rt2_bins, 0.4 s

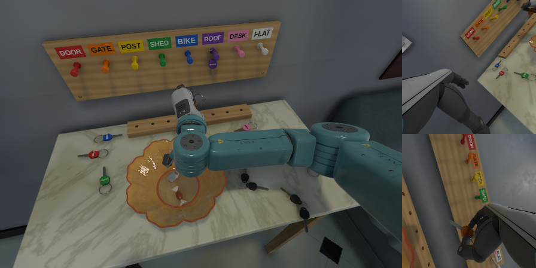R 597 -89 148, 68 -44 -58, 72 27 64, 11, tips 18 27 106, 18 64 108, 6 44 68. L 451 400 241, -1 0 -100, -99 15 1, 96, tips 15 12 123, 21 -106 124, 4 -106 125. Base. Head -13 49. Camera 175 -17 503, 64 -14 -75, -22 -98 0

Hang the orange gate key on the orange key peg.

0 136 180 144 88 129 168 231 128 128 128 128 128 128 128 128 128 128 128 128 128 128 128 0 128 128 128 128 128 128 128 128 128 128 128 128 128 128
